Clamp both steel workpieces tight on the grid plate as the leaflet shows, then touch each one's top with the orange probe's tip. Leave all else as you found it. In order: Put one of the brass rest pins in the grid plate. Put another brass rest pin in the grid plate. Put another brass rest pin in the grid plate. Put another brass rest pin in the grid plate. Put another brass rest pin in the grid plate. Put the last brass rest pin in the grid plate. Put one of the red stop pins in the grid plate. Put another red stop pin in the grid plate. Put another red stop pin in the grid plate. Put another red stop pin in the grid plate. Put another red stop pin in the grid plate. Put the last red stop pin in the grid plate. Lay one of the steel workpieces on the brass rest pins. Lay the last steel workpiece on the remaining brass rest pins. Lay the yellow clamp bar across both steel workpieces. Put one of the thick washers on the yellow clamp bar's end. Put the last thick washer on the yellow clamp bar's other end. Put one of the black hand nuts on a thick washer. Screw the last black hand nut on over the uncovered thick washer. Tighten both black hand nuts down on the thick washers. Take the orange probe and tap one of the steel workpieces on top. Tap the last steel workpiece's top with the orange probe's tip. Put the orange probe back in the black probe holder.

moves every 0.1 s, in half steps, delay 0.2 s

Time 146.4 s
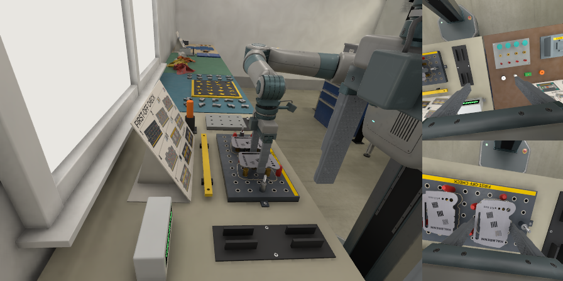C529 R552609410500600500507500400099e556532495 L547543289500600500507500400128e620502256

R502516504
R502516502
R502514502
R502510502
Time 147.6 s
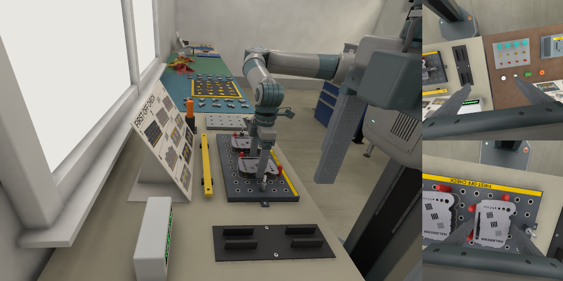C529 R552614411500600500507500400099e556535495 L547543289500600500507500400128e620502256

R502496500
hold
R500496500
hold
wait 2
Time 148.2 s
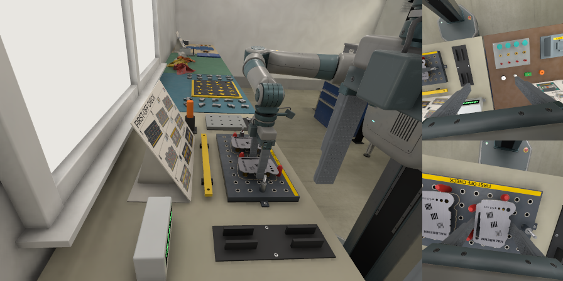C529 R552614410500600500507500400099e556535495 L547543289500600500507500400128e620502256

R502498502500500500512
hold
hold
hold
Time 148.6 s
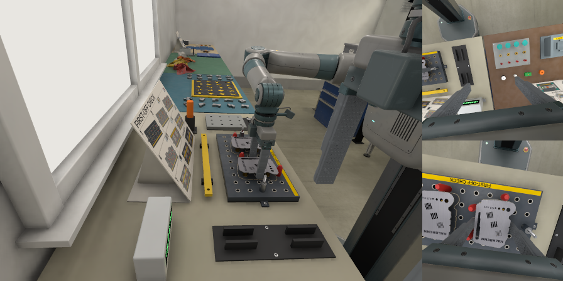C529 R552614410500600500507500400111e556535494 L547543289500600500507500400128e620502256

R502496502
R502480502
R502460502498502500500
R502442502498510500500
R500436504500518500460
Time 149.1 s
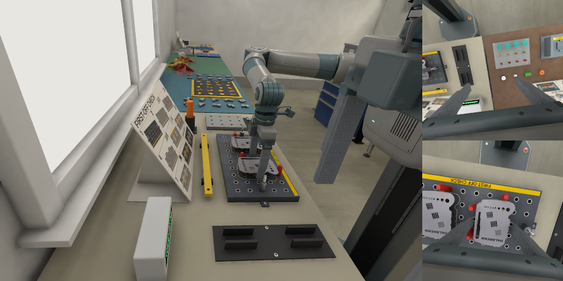C529 R552611410500600500507500400111e556533495 L547543289500600500507500400128e620502256

R496440504500530500460
R490450505500538500460
R486458505500542500475
R481464508500544500500
